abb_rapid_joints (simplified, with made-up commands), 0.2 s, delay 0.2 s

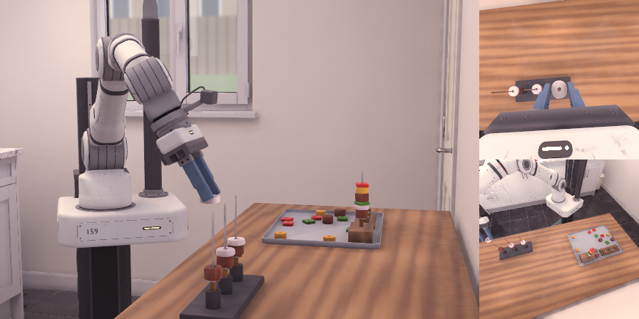R joints -4 48 55 28 64 112, 802 140 227, 23 44 -87, 88 -47 -1, 34. Torso joints 510. Base. Camera 1973 -102 432, -96 25 -12, 25 97 0
MoveAbsJ [-3.5,48.2,54.9,28.1,63.7,111.9], v10, fine, tool0;
g_MoveTo 33.5;
Set_torso [510.0];
Set_base [0.0,0.0,0.0];

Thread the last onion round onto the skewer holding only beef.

MoveAbsJ [-3.9,49.4,56.4,28.8,61.0,110.8], v80, fine, tool0;
g_MoveTo 32.0;
Set_base [0.3,0.0,0.0];
